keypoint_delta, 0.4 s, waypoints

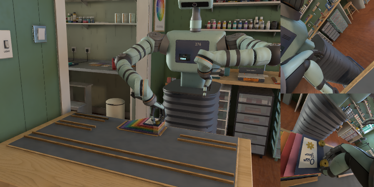R 88 417 1117, 0 100 0, 87 0 49, 18, tips 12 24 104, 20 55 105, 5 55 105. L 320 286 1153, -3 100 4, -38 2 -92, 81, tips 13 25 94, 18 -104 95, 3 -104 96. Base. Camera 1267, 0 24 97, 100 -2 0

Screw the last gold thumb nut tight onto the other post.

R500500500514500505486500497t500501500i500500500m500500500 L500500500501501499501501499t500500500i500500500m500500500 B500500500
